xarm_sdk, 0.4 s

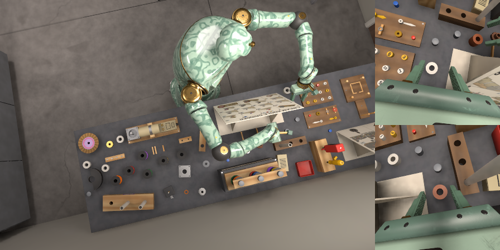R 611 -100 78, 37 38 -85, 72 -70 0, 61. L 611 119 109, 38 -38 -85, -70 -72 1, 61. Base. Camera 216 -495 1405, -6 11 -99, 84 54 1
right.set_servo_cartesian([611.0, -100.0, 78.0, 179.9, -32.3, 45.8])
right.set_gripper_position(470)
left.set_servo_cartesian([610.6, 118.8, 109.1, 179.6, -32.3, -43.8])
left.set_gripper_position(470)
base.move(0.0, 0.0, 0.0)

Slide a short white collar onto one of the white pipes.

right.set_servo_cartesian([611.4, -99.9, 77.4, 180.0, -32.3, 45.9])
left.set_servo_cartesian([611.3, 120.0, 75.1, 179.7, -31.8, -44.9])
